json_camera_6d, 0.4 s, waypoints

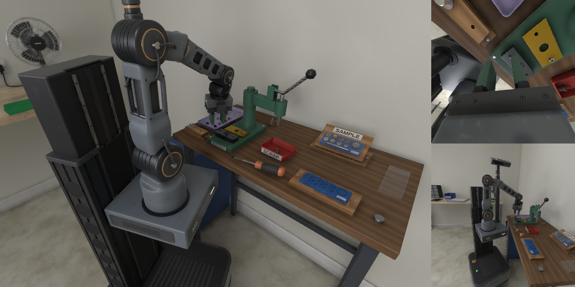R 6 -96 919, -7 78 63, 96 -11 24, 33. Base. Camera 1345, -1 -85 -53
{"arm": {"position": [0.006, -0.096, 0.919], "rotation": [-0.259, -0.620, 0.741, 0.964, -0.114, 0.242], "gripper": 0.033}, "base": [0.000, 0.000, 0.000]}

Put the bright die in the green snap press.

{"arm": {"position": [-0.086, -0.127, 0.984], "rotation": [-0.658, -0.413, 0.630, 0.753, -0.352, 0.557], "gripper": 0.033}, "base": [0.000, 0.000, 0.000]}
